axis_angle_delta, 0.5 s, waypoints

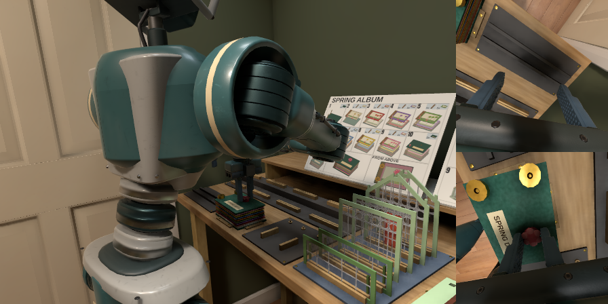R 362 111 72, 0 0 -100, 96 -29 0, 27. L 409 355 143, 0 0 -100, -10 99 0, 80. Base. Camera -300 -516 409, 68 71 -20, 71 -70 -7

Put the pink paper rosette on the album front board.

right position: 0.0 -0.1 -0.5; gripper: 4.2
base: 0.0 0.0 0.0
